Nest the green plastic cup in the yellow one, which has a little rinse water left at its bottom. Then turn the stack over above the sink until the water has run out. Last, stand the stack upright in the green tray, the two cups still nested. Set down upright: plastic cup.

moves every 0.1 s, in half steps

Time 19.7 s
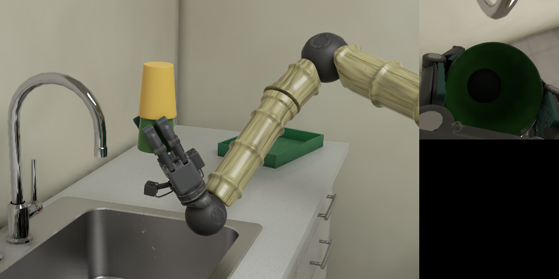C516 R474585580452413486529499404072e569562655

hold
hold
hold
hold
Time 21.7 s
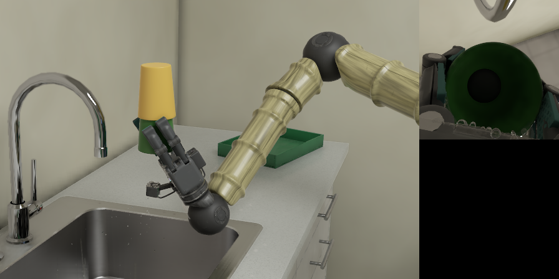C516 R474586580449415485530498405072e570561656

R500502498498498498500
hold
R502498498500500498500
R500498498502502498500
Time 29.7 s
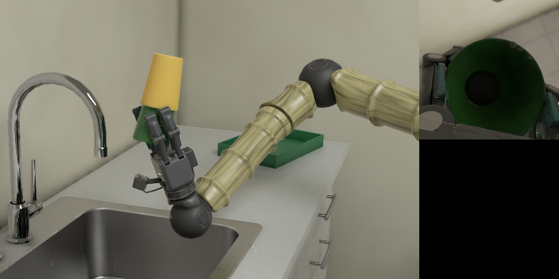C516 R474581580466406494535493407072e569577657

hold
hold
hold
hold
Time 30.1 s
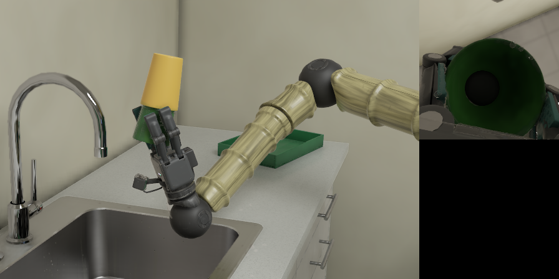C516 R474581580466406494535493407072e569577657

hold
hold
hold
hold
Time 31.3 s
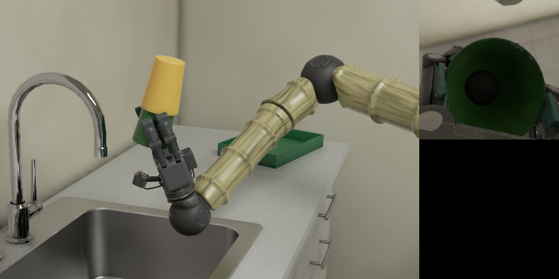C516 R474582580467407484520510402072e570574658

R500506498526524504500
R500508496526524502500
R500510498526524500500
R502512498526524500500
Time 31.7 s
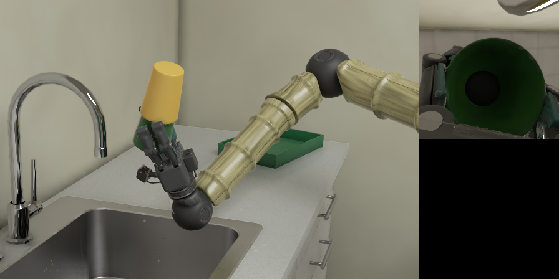C516 R474584579464411472501530405072e574571660

R500514498526524500500e522490514
R498518496526522498500e524494516
R500522498528522498500e524490514
R500524498528522496500
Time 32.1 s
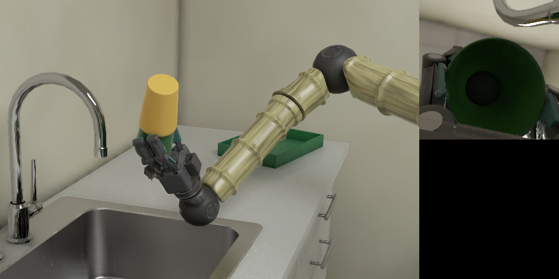C516 R474588579457418461485549414072e578569663

R500524498526522494500
R500526498528522494500
R500528498528520494500
R498532498528520492500
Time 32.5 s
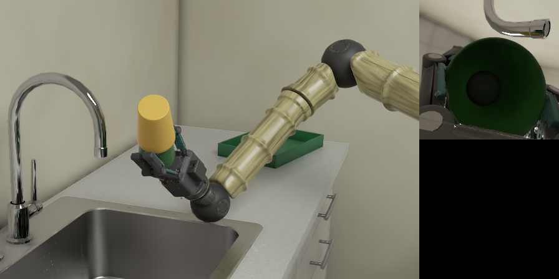C516 R474595579447430453474567430072e584566665

R498532498528520490500
R500534498528520490500
R500534498528518488500
R498536498530518486500
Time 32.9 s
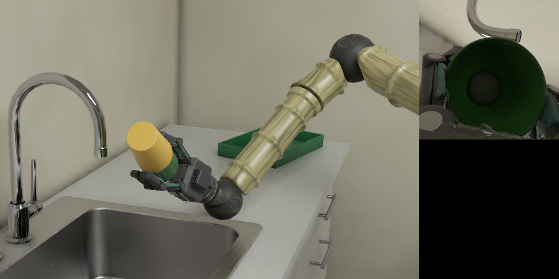C516 R473603579434445448471582450072e589563667

R498532498530516486500
R500530498528516486500e528484510
R500526498528514484500e530482510
R500522500530512482500
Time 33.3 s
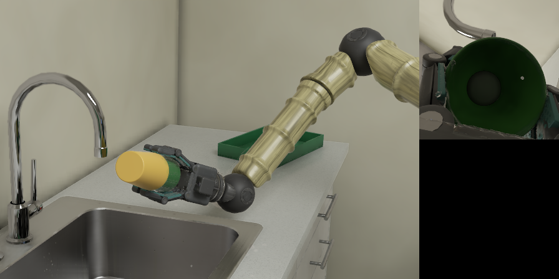C516 R473610579423465447476593473072e595559669

R498518500530510482500
R498516498530510482500
R500510498530508482500
R500506498530504480500
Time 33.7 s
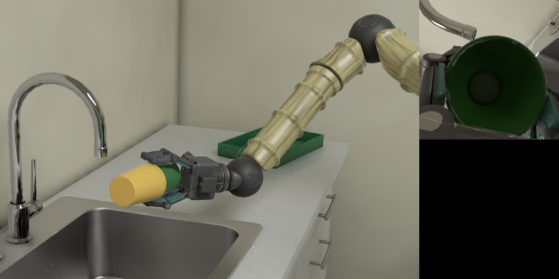C516 R473614579416489447489599497072e600550669

R500504498528502480500
R500504498530502480500e510442480
R500502498530500480500
R500500498530496480500
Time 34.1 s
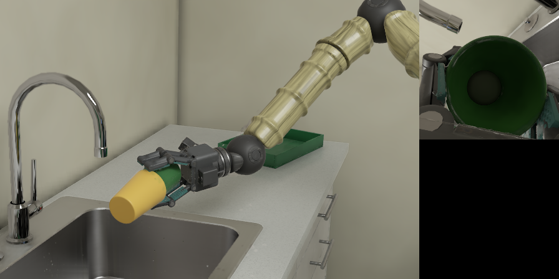C516 R473615579416514448504598520072e602537665

R500500498530494482500
R500500500530492482500
R500500500530492484500
R502500500532490484500
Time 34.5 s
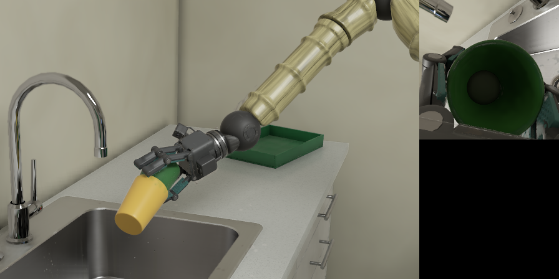C516 R473615579422537449515590542072e602523658

R502502498530488484500
R500500498528488486500
R500502502522492490500
R500500500512494492500
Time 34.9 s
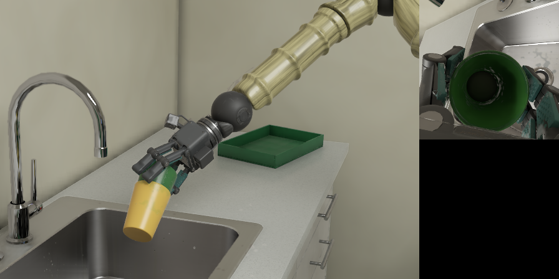C516 R473616579431555453519577561072e603522657

R500498496506496496500
hold
hold
hold
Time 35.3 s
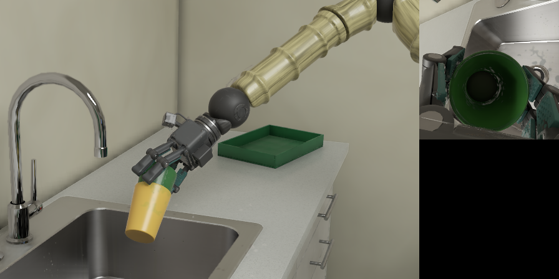C516 R473616579433558453520575563072e604526660

hold
hold
hold
hold
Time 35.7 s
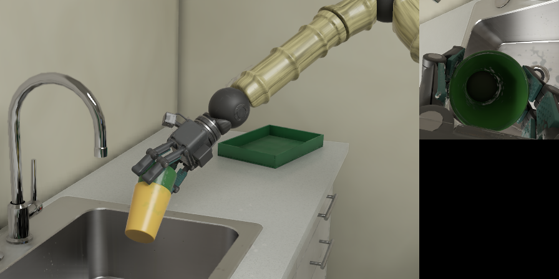C516 R473616579433557453520575563072e604526660

hold
hold
hold
hold
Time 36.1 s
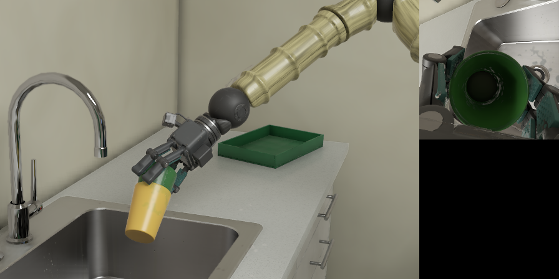C516 R473616579433557453520575563072e604526660

Re502502502
Re504512508
Re506524516
Re508532522
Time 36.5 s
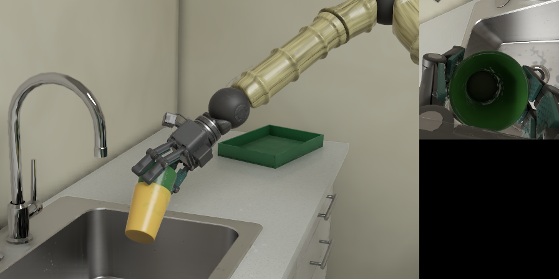C516 R473616579433558453520575563072e604528661

Re508540524
Re508546526
Re508546524
Re506546522
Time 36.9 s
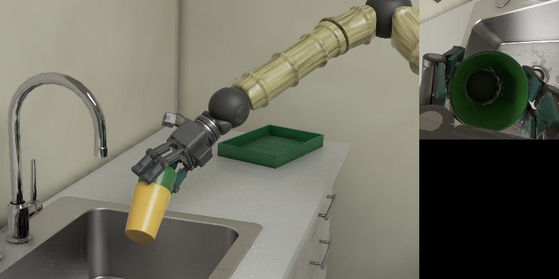C516 R473616579433558453520575564072e606537666

Re506546522
Re506546520
Re504546518
Re506546518
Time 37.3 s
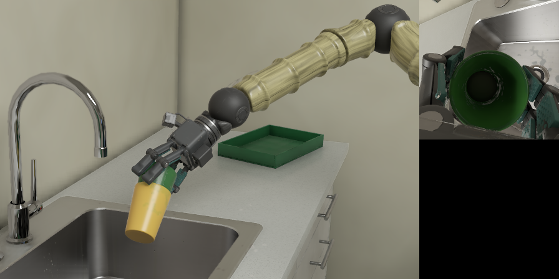C516 R473616579433558453520575564072e607547671

Re506540516
Re504542514
R500498496e502542512
Re504538512
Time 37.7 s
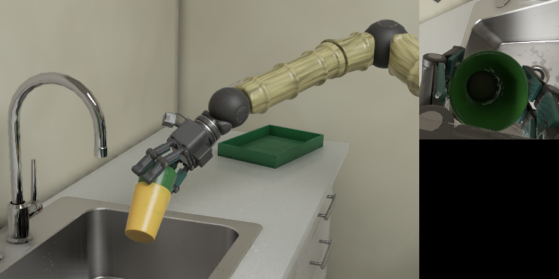C516 R473616579433558453520575564072e608556674

Re502538510
R502498502e504530508
R506498512500502500500e512510506
R512494526504504500500
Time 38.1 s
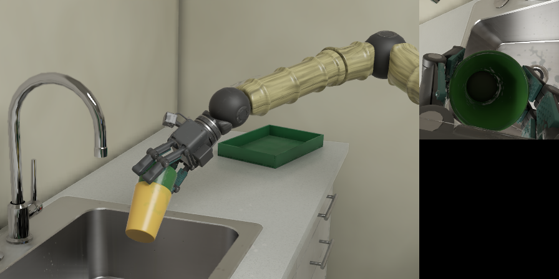C516 R474616580433558454520575563072e609562675

R522490548510506496500
R530488570512508494500
R535486586514510494500
R537486592516510494500
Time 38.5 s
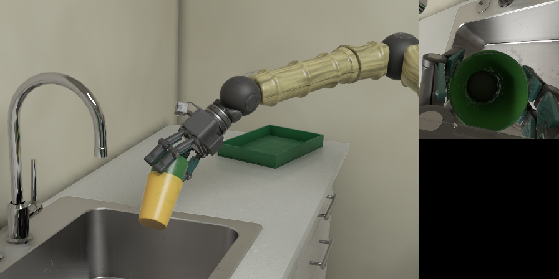C516 R480613595432563463526568568072e621564679

R539484592516510492500e564530516
R539486594518512492500e560534514
R539486596518512492500
R539486596516510492500
